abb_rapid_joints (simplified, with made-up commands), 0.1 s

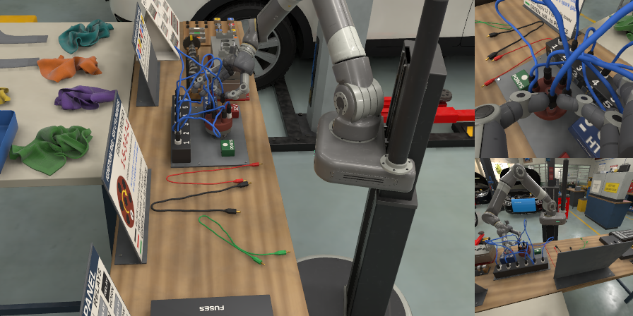R joints 57 39 9 102 18 87 -75, 505 -215 147, 32 74 -59, 91 -42 -3, 9, tips 0 -19 158, 30 95 176, 0 14 161, -30 98 175. Torso joints 812. Base. Camera 198 1501 1171, 11 -79 -60, -99 -17 3
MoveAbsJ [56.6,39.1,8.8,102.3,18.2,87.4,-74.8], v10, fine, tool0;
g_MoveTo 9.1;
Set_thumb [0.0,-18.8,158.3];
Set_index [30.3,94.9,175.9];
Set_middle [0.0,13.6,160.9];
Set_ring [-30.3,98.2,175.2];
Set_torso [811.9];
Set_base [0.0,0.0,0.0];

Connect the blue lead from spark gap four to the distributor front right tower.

MoveAbsJ [56.8,38.8,8.3,104.1,21.0,85.0,-74.4], v80, fine, tool0;
g_MoveTo 0.0;
Set_thumb [0.0,-2.9,149.0];
Set_index [30.3,94.8,175.9];
Set_middle [0.0,-11.7,143.3];
Set_ring [-30.3,98.5,175.1];
